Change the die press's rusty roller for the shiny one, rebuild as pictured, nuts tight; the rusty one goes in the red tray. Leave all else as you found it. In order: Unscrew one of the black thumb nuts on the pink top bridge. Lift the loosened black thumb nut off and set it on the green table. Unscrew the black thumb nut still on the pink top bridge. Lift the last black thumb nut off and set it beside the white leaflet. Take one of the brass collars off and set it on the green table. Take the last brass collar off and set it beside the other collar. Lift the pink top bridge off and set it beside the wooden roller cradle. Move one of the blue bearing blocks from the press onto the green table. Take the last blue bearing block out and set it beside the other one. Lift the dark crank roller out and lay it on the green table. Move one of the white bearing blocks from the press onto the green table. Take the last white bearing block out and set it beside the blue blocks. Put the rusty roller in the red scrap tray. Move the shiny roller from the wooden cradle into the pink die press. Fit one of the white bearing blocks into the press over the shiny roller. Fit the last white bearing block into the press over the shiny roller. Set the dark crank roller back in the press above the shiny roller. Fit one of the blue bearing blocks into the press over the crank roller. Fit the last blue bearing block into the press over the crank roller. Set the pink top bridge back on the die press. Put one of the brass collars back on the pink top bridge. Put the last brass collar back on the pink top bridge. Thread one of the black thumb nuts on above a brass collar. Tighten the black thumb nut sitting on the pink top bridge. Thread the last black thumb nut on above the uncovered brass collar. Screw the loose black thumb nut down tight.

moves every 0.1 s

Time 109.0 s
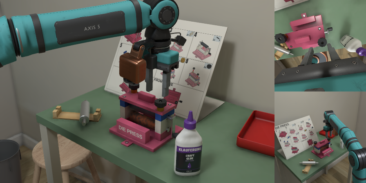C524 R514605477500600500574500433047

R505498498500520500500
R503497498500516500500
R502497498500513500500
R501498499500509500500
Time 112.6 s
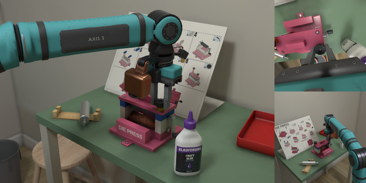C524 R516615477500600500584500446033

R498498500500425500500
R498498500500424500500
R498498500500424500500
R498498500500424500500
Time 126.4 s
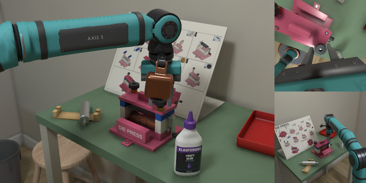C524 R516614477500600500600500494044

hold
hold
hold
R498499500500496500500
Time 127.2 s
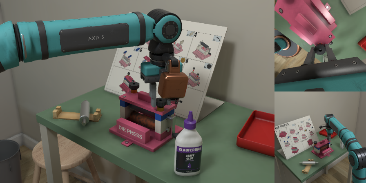C524 R516614477500600500592500539034

R498498499500425500500
R498498499500424500500
R498498499500424500500
R498498500500424500500
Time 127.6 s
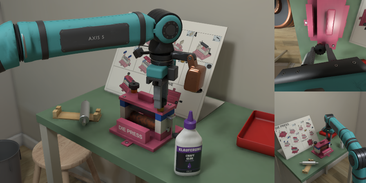C524 R516614477500600500535500594034

R498498500500424500500
R498498500500423500500
R498497499500423500500
R498497499500423500500
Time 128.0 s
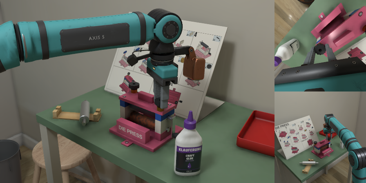C524 R516614477500600500454500589034

R498497499500424500500
R498497499500424500500
R498497499500424500500
R498497499500424500500
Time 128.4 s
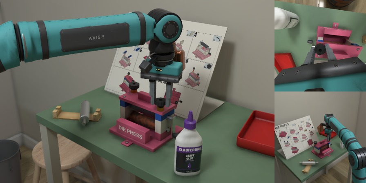C524 R516614477500600500403500526034

R498497499500424500500
R498497499500424500500
R498496499500423500500
R498496499500423500500
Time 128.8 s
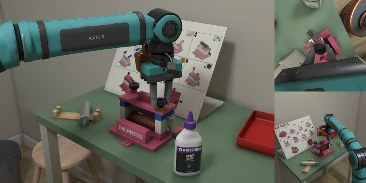C524 R516614477500600500416500446034

R498496499500424500500
R498496499500425500500
R498496499500425500500
R498496499500428500500
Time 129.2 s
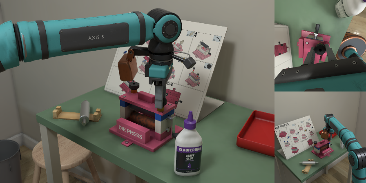C524 R516614477500600500483500401034

R498496499500447500500
hold
hold
hold
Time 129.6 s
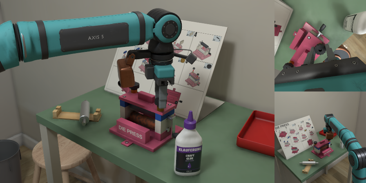C524 R516614477500600500519500402034

hold
hold
R499498499
hold
hold
hold
R499499500500500500500
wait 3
R499499499500500500510
hold
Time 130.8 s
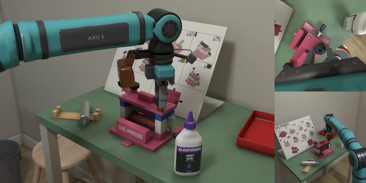C524 R516614477500600500519500402041

hold
R498498500
R498498500500505500500
R498497500500525500500
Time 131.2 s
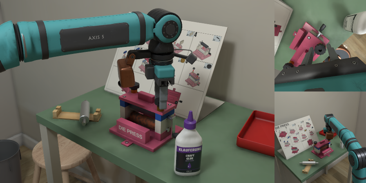C524 R516614477500600500517500401044

R498496499500548500500
R498497499500565500500
R498497499500572500500
R499499500501574500500
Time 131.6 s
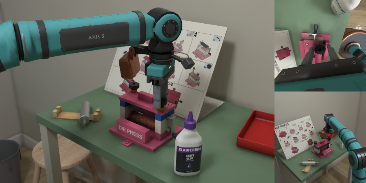C524 R516613477500600499452499412044

R499499500501575499500
R499499500500576499500
R498499499500576499500
R498499499500575500500
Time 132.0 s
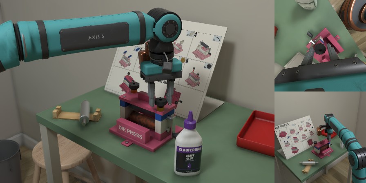C524 R516614477500600500403500477044

R498499499500575500500
R499499499500575500500
R499499500500575499500
R499499500500575499500
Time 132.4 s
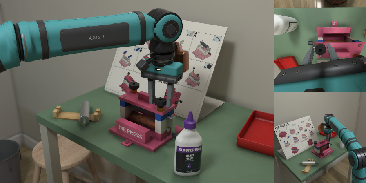C524 R516614477500600500417500556044

R498499500500575499500
R498499500500576500500
R498499499500570500500
R499499499500550500500
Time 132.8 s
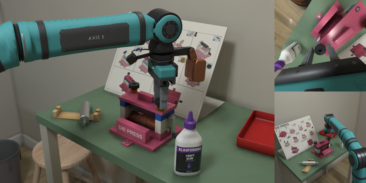C524 R516614477499600500483500598044

R499499499500528499500
hold
R498498500500503500482
R498498500500500500500
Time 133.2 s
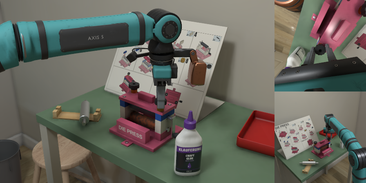C524 R516614477500600500499500600034

hold
hold
R499498499500494500500
R499498499500475500490
R499498499500452500500
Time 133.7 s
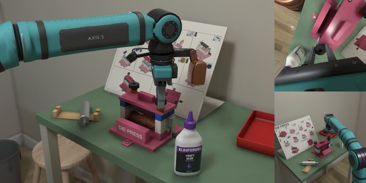C524 R516614477500600500492500600033

R499498499500435500500
R499497500500428500500
R498497500500426500500
R498497500500425500500
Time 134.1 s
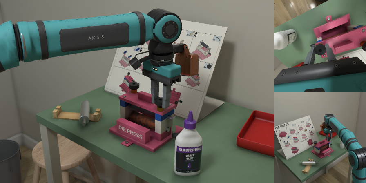C524 R516614477500600500427500568033

R498497500500425500500
R498497500500425500500
R498496500500425500500
R498496500500424500500
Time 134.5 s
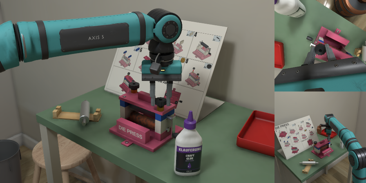C524 R516614477500600500400500493033

R498497500500424500500
R498498500500424500500
R498498500500425500500
R498498500500425500500
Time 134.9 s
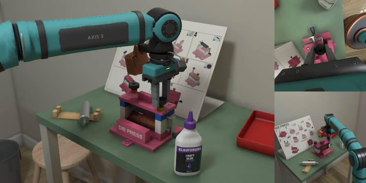C524 R516613477501600500438500421033

R498498500500425501500
R498498499499430501500
R498498499499450501500
R498498499500472500500
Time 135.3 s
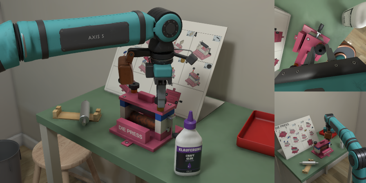C524 R516613477500600500510500401033

hold
hold
hold
R498497500
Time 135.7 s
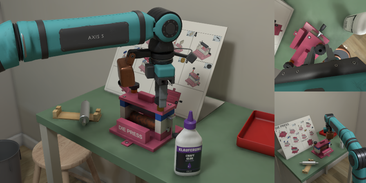C524 R516613477500600500520500402033

R498491500
R498483500
R499467500500503500500
R500453500500506500500
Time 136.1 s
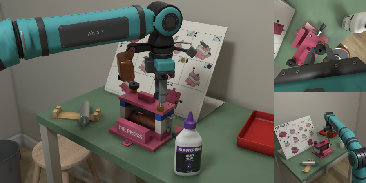C524 R516607477500600500518500402033

R503440501500511500500
R506434502500515500500
R513437505500518500500
R520445508500518500500
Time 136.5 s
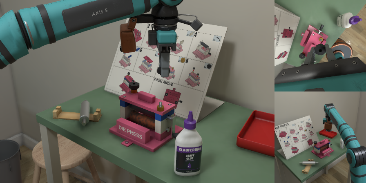C524 R519587478500600500503500400033

R528467511500517500500
R533492513500516500500
R535520514500517500500
R534541513500518500500
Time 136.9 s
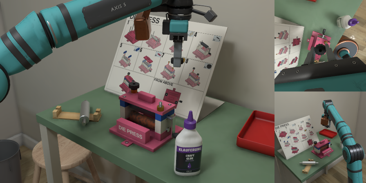C524 R529585482499600500484500401033

R530555512500520500500
R526562510500520499500
R520566508500521499500
R516568507500520499500
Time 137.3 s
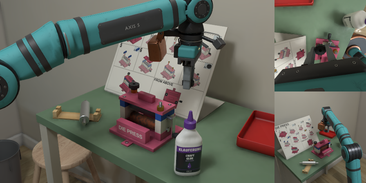C524 R538605486500600500463500407033

R513568505500521500500
R510569504500520500500
R508569503500520500500
R505567502501518499500
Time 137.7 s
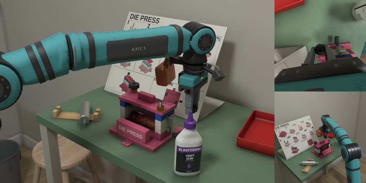C524 R542628487499600499443499418033

R502559501501514499500
R501550500
R500536500500504500500
R499524500
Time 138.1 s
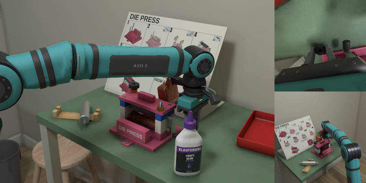C524 R543644488500600500435500424033

R499512500
hold
hold
hold
R499499499500500500514
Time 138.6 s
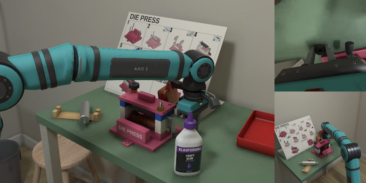C524 R543646488500600500435500424033

hold
hold
hold
R498497500
R498491500
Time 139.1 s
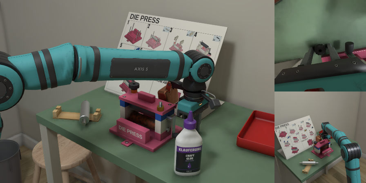C524 R543646488500600500435500424047

R498482500500502500500
R498467500500511500500
R498453500500523499500
R496447501500539499500
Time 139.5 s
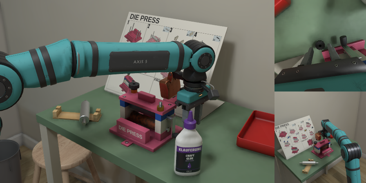C524 R542637488500600500425500434047

R494448502500553499500
R492452503500562500500
R491455504500566500500
R489456504500568500500
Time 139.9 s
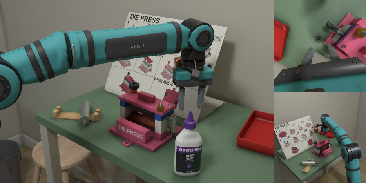C524 R540622489500600500400500494047

R486457505500568500500
R484458506500568499500
R482459508500568499500
R480460509500568499500
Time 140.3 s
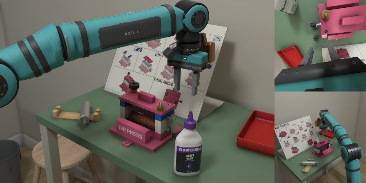C524 R536609491500600500423500564047

R478462510500568500500
R475464511500568500500
R473466512500568500500
R469469514500568500500
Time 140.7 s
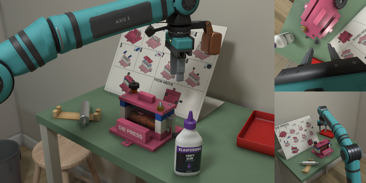C524 R528598495500600500487500599047

R467472515500568500500
R465477516500568500500
R464481517500568500500
R462487518500568500500
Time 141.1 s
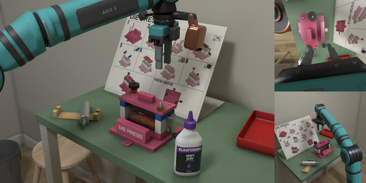C524 R518591500500600500558500582047

R460492518500568500500
R460500518500568500500
R462507517500568500500
R465516516500568500500
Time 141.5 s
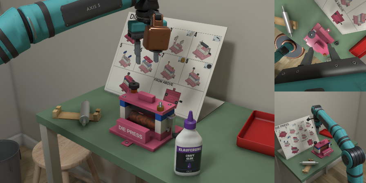C524 R506591505500600500598500520047

R469524514500568500500
R473534512500567500500
R479542510500563500500
R485545506501548500500
